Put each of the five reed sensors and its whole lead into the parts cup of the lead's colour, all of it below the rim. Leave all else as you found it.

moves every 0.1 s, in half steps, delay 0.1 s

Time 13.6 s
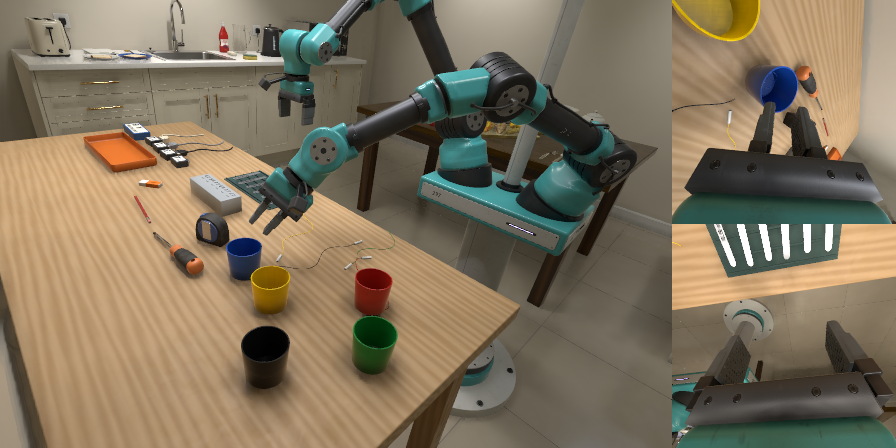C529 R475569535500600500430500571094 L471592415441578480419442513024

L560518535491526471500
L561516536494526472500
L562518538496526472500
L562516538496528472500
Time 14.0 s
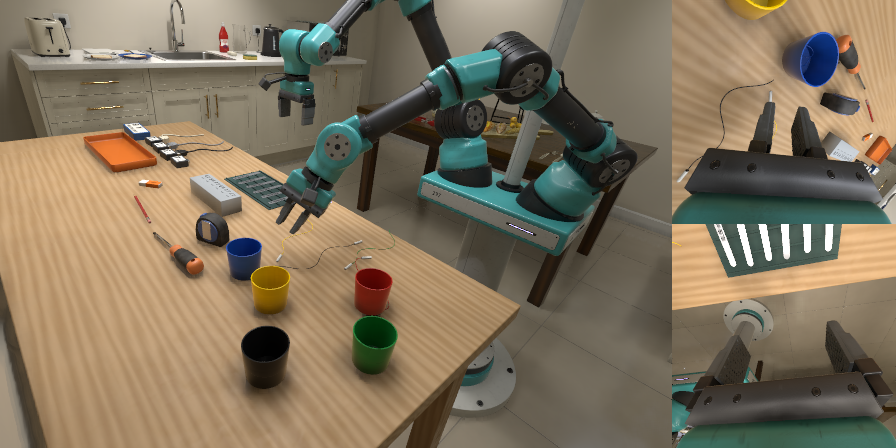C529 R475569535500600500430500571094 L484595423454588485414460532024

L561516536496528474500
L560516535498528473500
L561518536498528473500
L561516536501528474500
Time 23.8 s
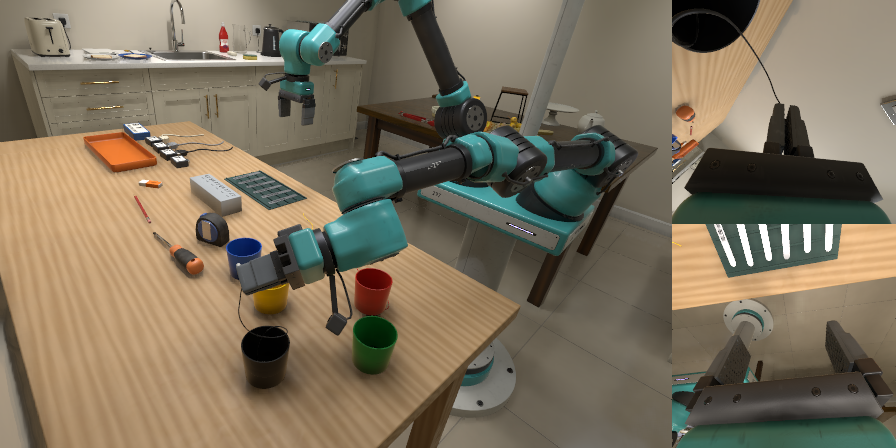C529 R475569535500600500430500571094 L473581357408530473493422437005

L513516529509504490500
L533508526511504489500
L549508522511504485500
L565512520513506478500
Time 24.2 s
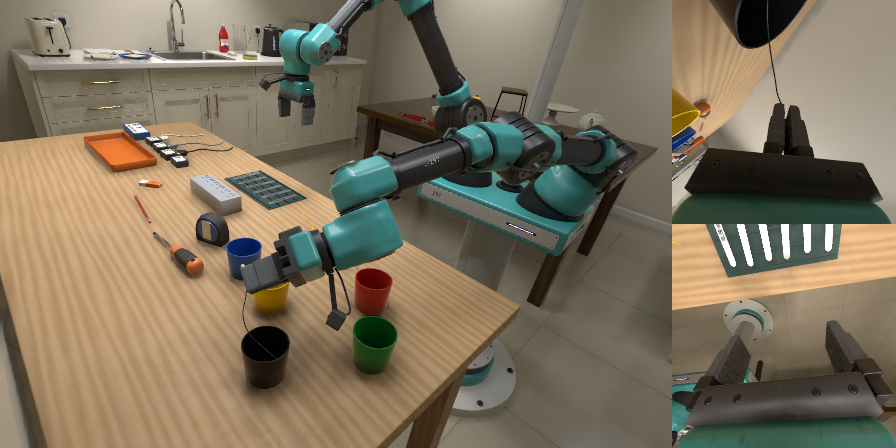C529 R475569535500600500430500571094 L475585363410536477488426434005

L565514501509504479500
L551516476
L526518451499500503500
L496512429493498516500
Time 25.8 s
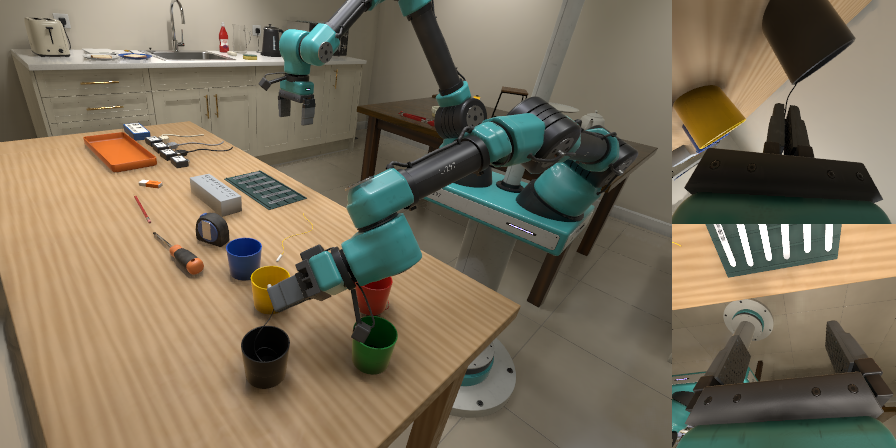C529 R475569535500600500430500571094 L484596366414548483477433429005

L506500487498498501500
L490488450488496513500
L482486430486494520500
L480486433487494522500
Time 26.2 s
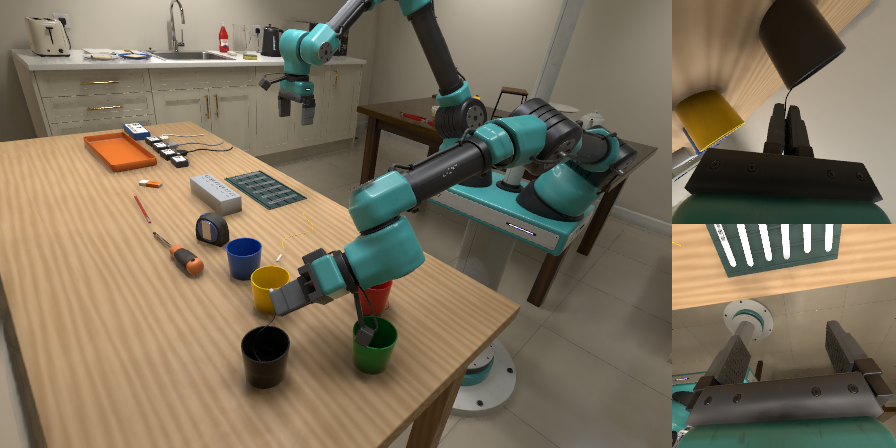C529 R475569535500600500430500571094 L484596361413545481480431431005

L490492457491496514500
L496496484496500506500
L499498496
hold
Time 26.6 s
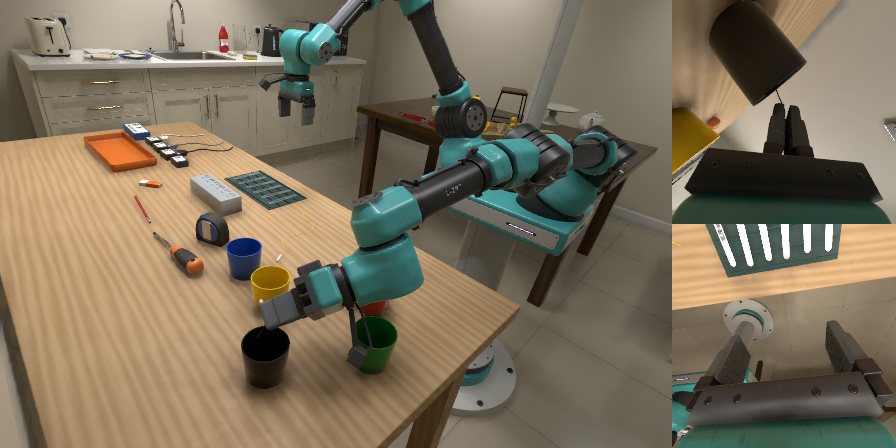C529 R475569535500600500430500571094 L482594354410536477487426434005

hold
L505502485
L509508473
L503518475499500503500
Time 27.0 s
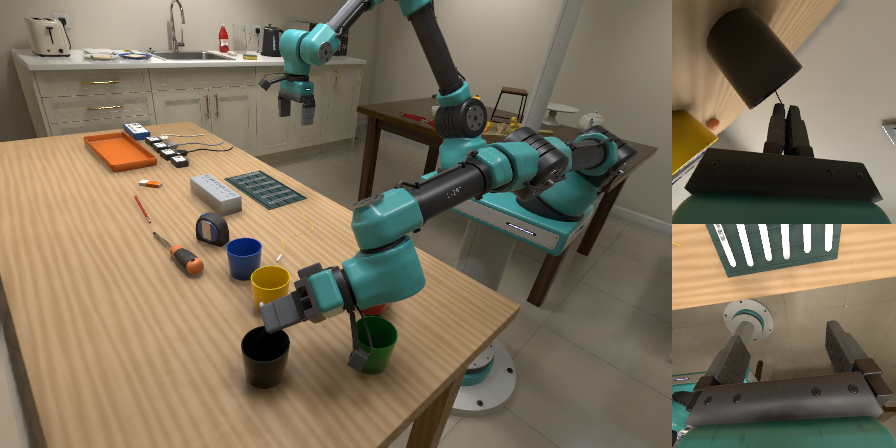C529 R475569535500600500430500571094 L483594351410536477487426434005

L494522485499498503510
L495516491500498500508
L497504497500500500500
hold
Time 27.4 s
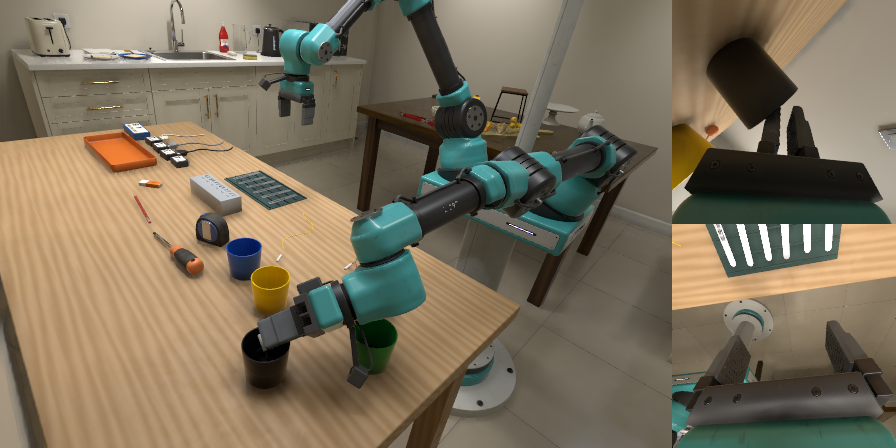C529 R475569535500600500430500571094 L482597348410535476488426434013

hold
hold
hold
hold
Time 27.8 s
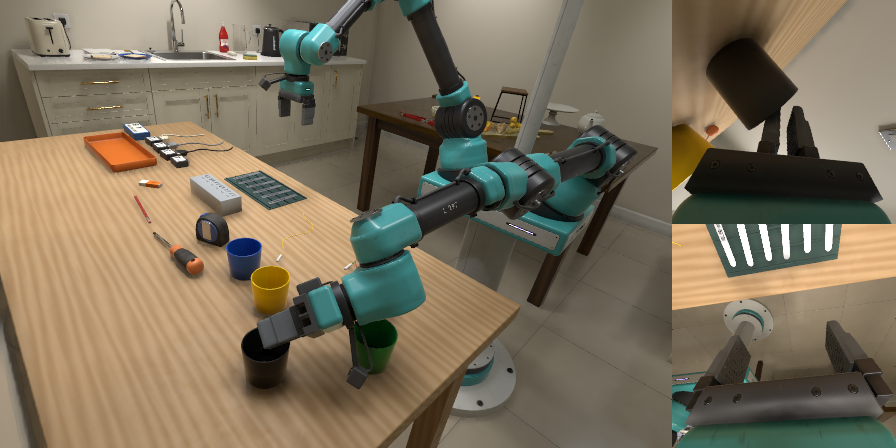C529 R475569535500600500430500571094 L482598348409535476488426434013

hold
hold
hold
hold
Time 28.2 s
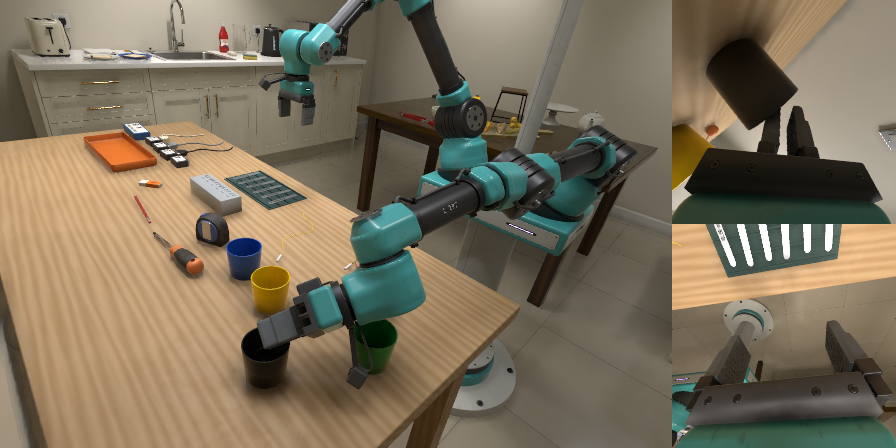C529 R475569535500600500430500571094 L482598348409535476488425434013

hold
hold
hold
L504478500
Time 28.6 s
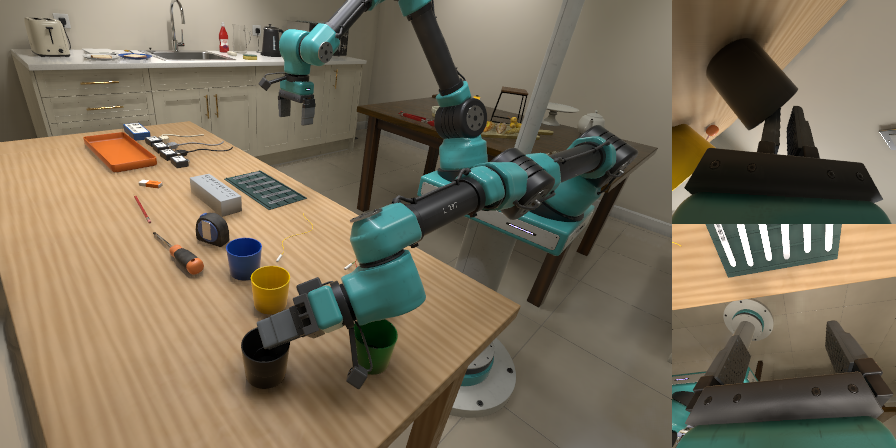C529 R475569535500600500430500571094 L482598348409535476488425434013

L510456503499500498500
L520442512494504490500
L526450524488508479500
L532462528484510474500
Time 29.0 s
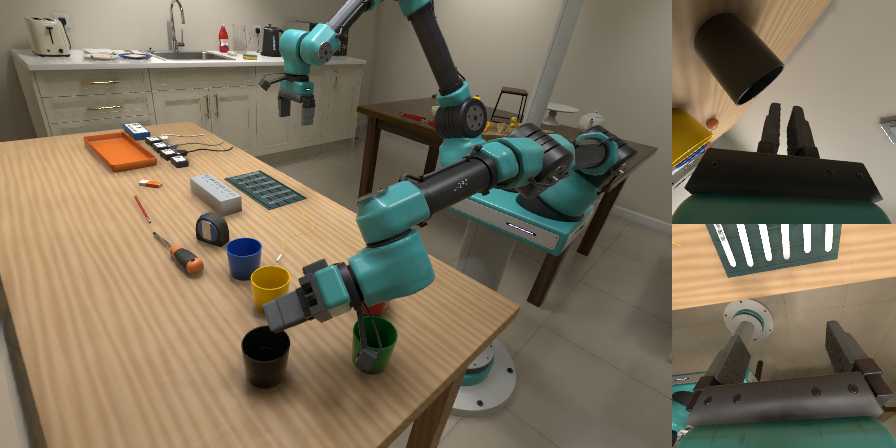C529 R475569535500600500430500571094 L485589350411539477483424437013

L531488531484512470508
L531500531483514468500
L529502532483516468509
L531502531485516467500
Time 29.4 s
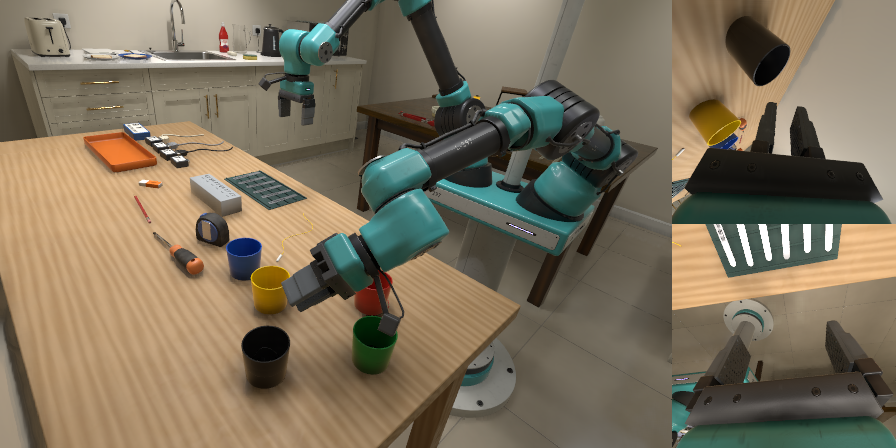C529 R475569535500600500430500571094 L492586357419555479460423450026

L529502532486516469508
L529502532486518469500
L529504532488520468508
L529502532489522470500
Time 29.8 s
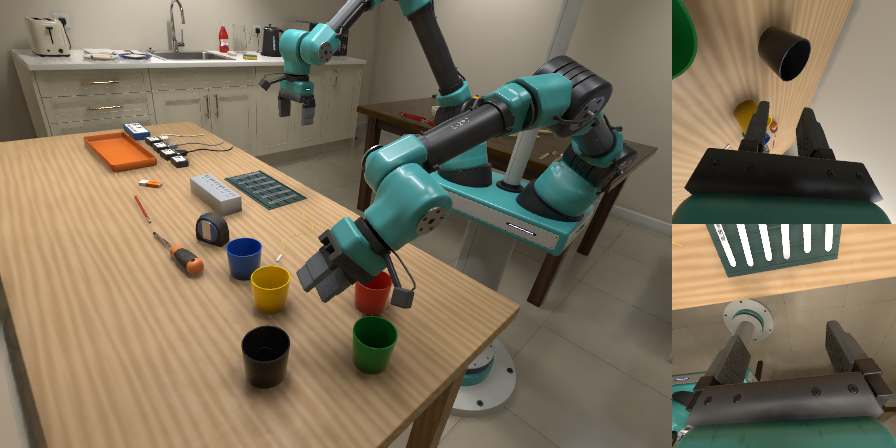C529 R475569535500600500430500571094 L499587364432571482437431465041

L531502531489522470507
L531502531490522469500
L529502532493522471508
L531502531493524471500
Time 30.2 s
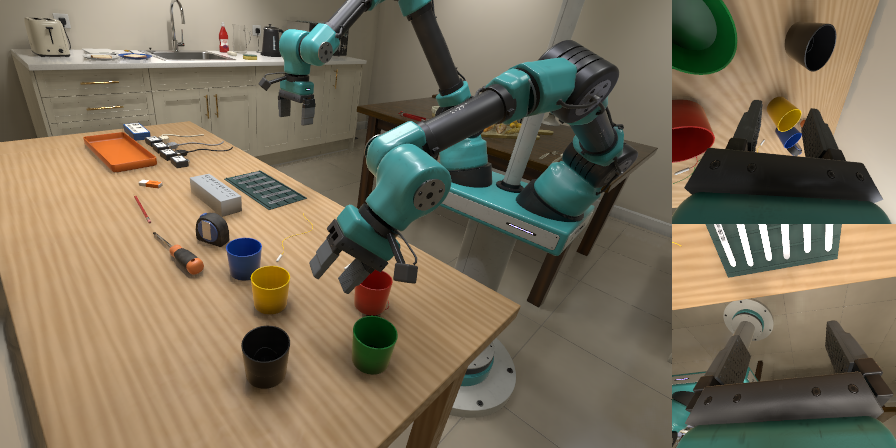C529 R475569535500600500430500571094 L506587371447583486419445482056

L531502531493524471508
L531504531496526472500
L532506533497526471508
L534508532497526471500
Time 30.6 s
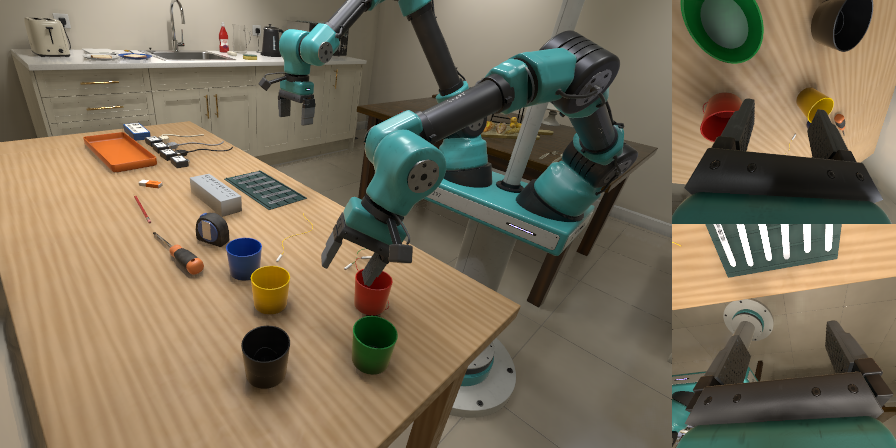C529 R475569535500600500430500571094 L513588377463593491407463501072

L532510533498526473507
L532512533500528472500
L534514532503528473508
L534518532503526473500
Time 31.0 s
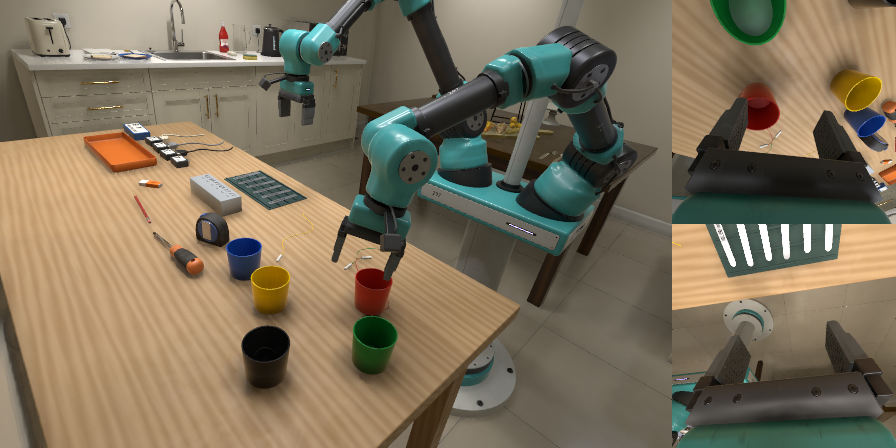C529 R475569535500600500430500571094 L520590385482598495404483521087

L532518528503524475500
L525514525503522480500
L518510519503516486500
L509506512503508492500
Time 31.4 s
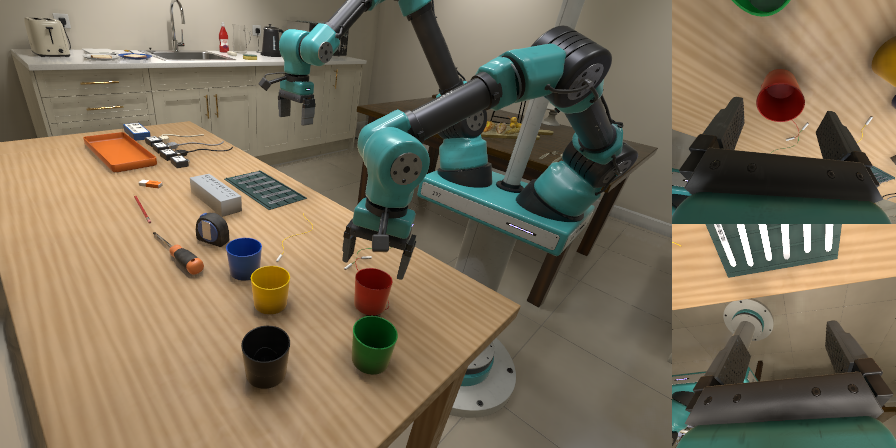C529 R475569535500600500430500571094 L526593390498600499407498537091

hold
hold
L500516500
L501534502
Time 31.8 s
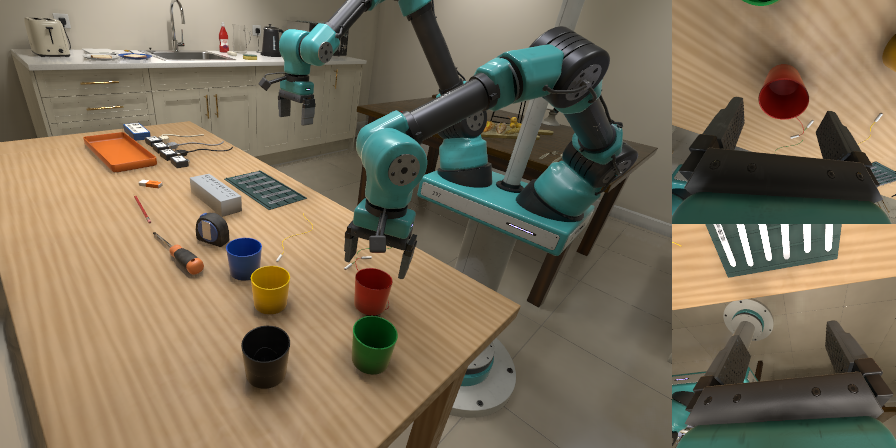C529 R475569535500600500430500571094 L527594391500600500408500539091

L501546502
L501546502
L500546500
L500536500
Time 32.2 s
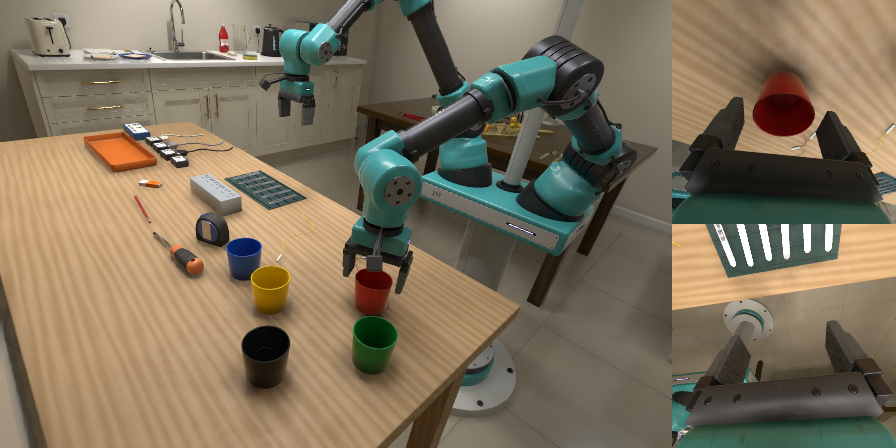C529 R475569535500600500430500571094 L527604392500600500408500539091

L500522500
hold
hold
L500498500500500500475
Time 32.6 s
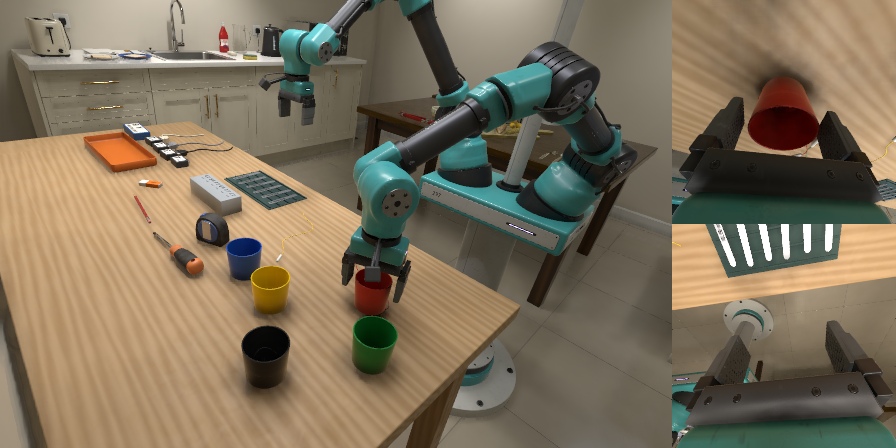C529 R475569535500600500430500571094 L527608392500600500408500539091

hold
L500500500
hold
hold
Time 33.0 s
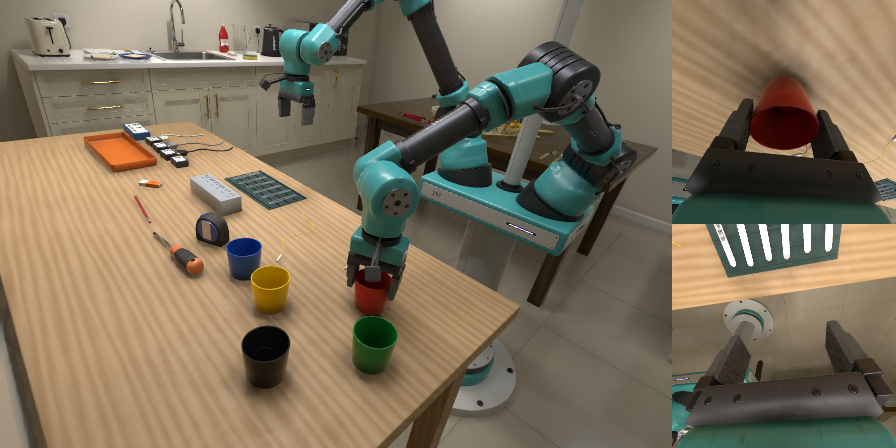C529 R475569535500600500430500571094 L527608392500600500408500539070

hold
L500500500500500500495
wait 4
L498488501
L495476504
L481478518
L468490529
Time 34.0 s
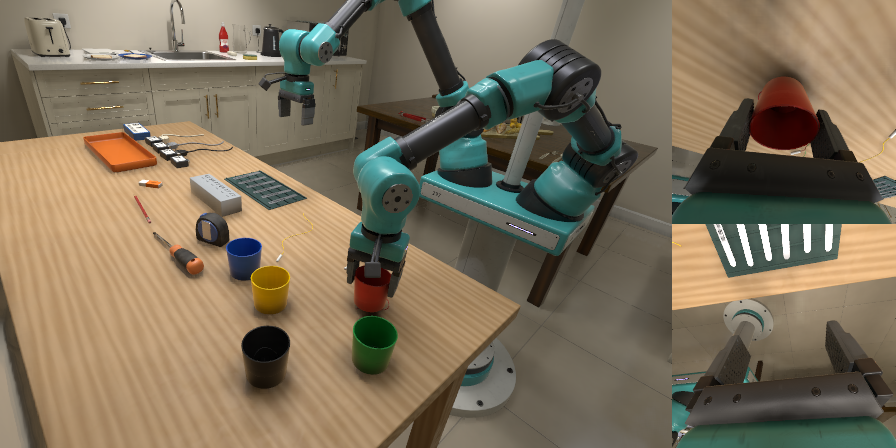C529 R475569535500600500430500571094 L526605392500600500408500539069

L467496530
L473498523
L484500515
hold
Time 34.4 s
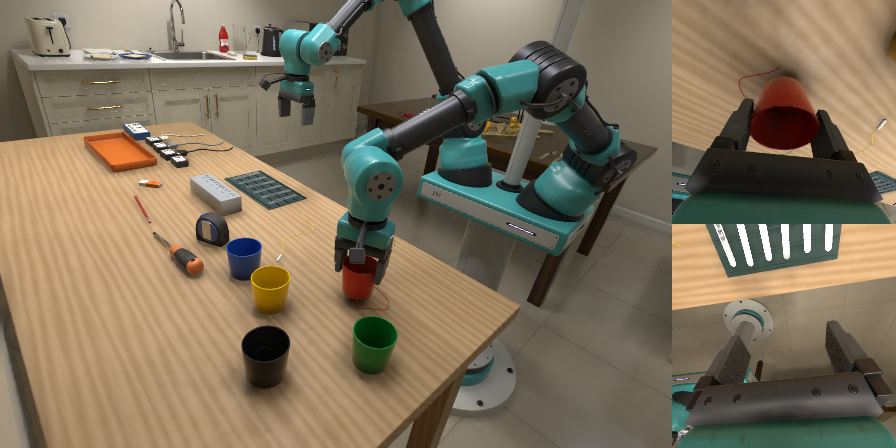C529 R475569535500600500430500571094 L520604398500600500408500539069

L500500500
hold
L500502500
L500508500
L500516500
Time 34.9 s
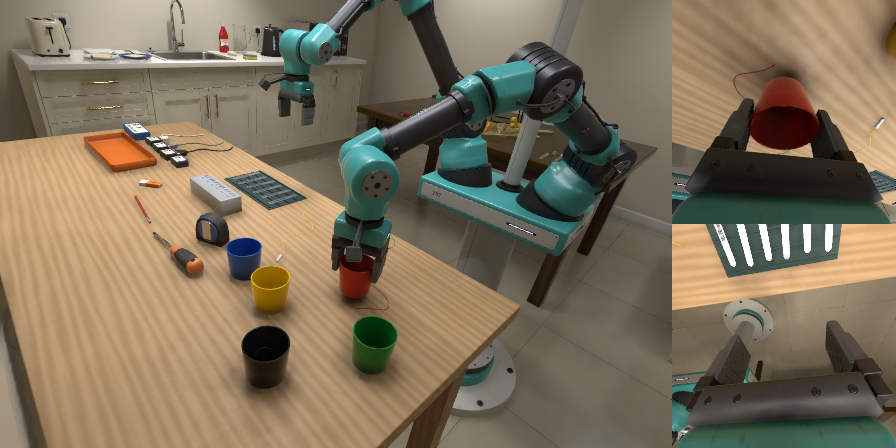C529 R475569535500600500430500571094 L519604399500600500408500539069

L500520500
L500518500500500500515
L500510500
hold
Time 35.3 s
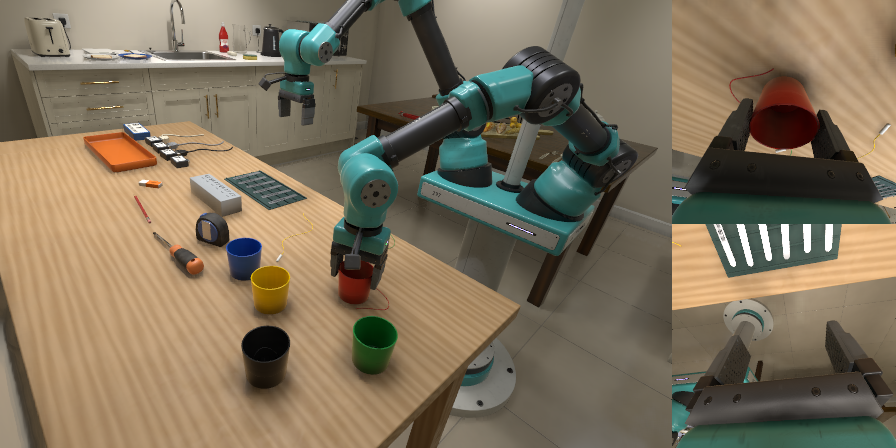C529 R475569535500600500430500571094 L519608399500600500408500539075

hold
hold
hold
L500480500
L501458502500500500460
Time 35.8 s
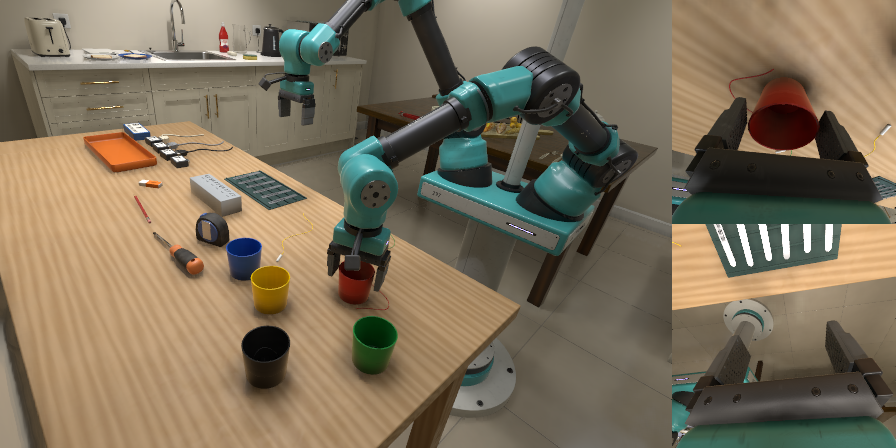C529 R475569535500600500430500571094 L519608399500600500408500539084

L500436506500506500460
L503428514500512500460
L508452527500522500460
L510490537500530500460
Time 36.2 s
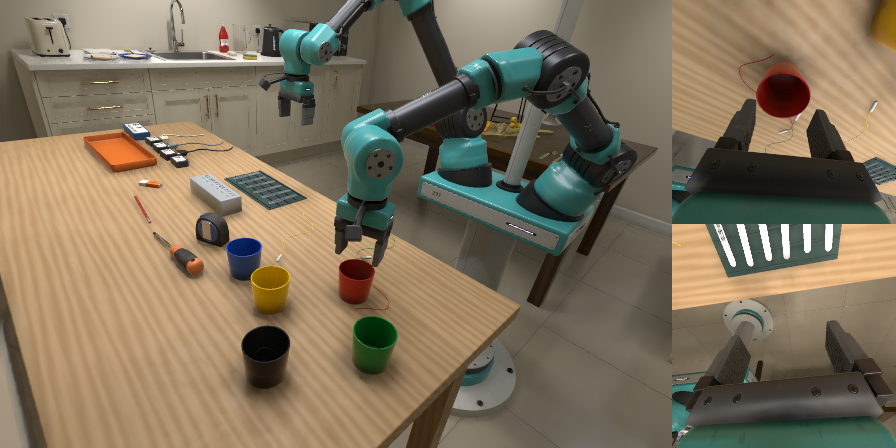C529 R475569535500600500430500571094 L520594401500600500411500545060

L509512541500534500500
L510514543500536500500
L512518543500536500500
L512518543500536500500
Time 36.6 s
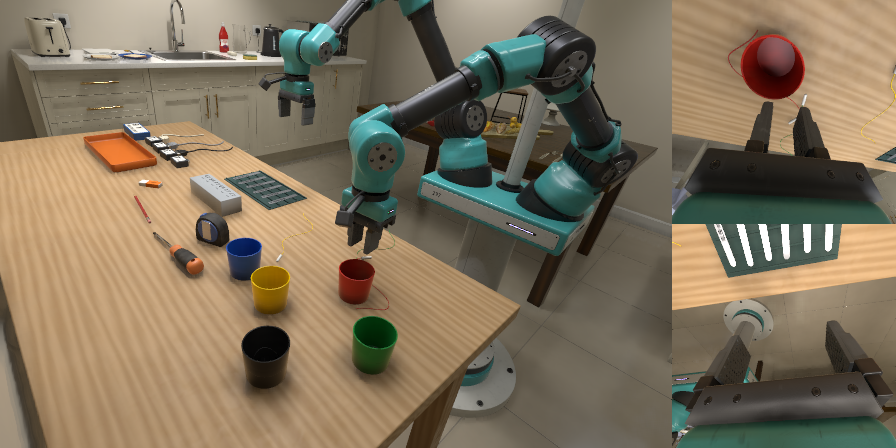C529 R475569535500600500430500571094 L522596410500600500426500567025

L510518543500536500500
L510520543500536500500
L512520543500536500500
L512520543500534500500
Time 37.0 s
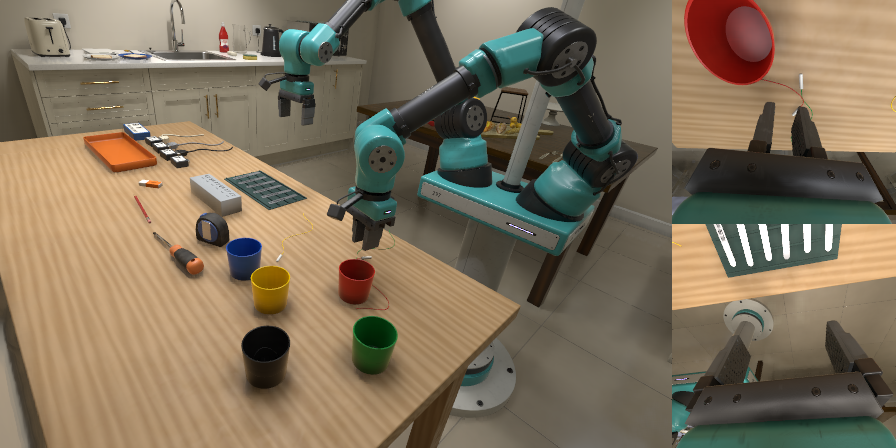C529 R475569535500600500430500571094 L525600419500600500447500585025

L509520541502534499500
L511520539502534499500
L508516531500526500500
L507510523500518500500
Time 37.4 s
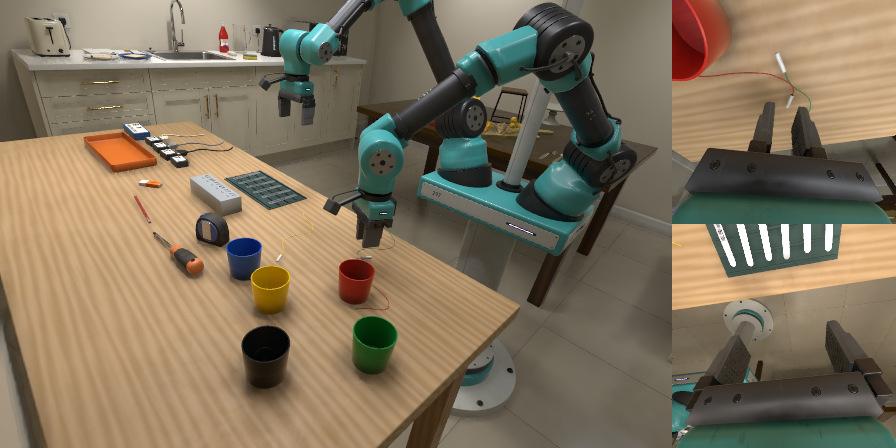C529 R475569535500600500430500571094 L527605428500600500469500595025

L502504512500510500500
hold
L500500500
hold
L500504500
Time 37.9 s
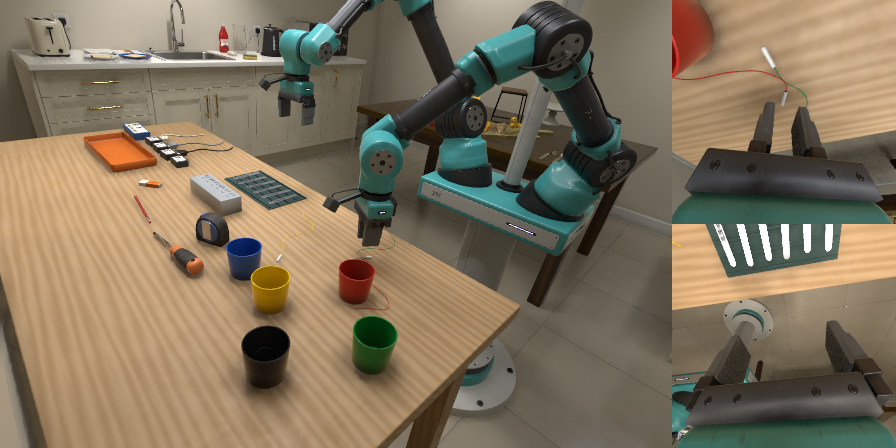C529 R475569535500600500430500571094 L527606430500600500476500597025

L503516501
L504530500500502500500
L507542502500504500500
L507546502500504500500
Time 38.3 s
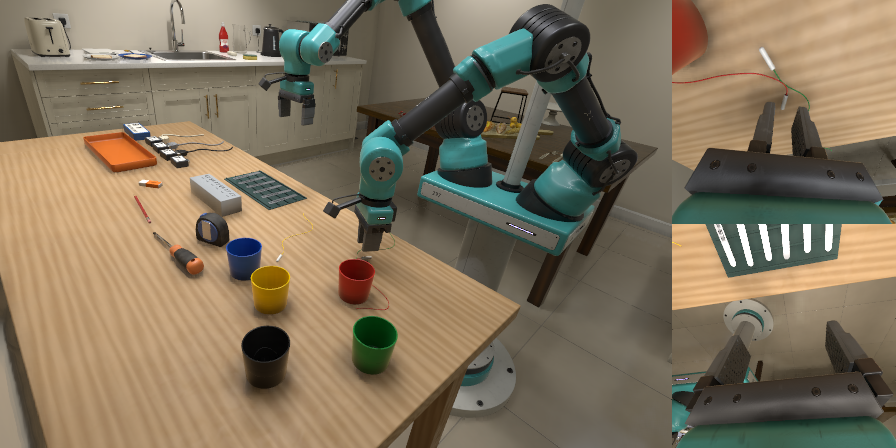C529 R475569535500600500430500571094 L528610430500600500476500597025

L504538500
L502528499
L500516500
hold
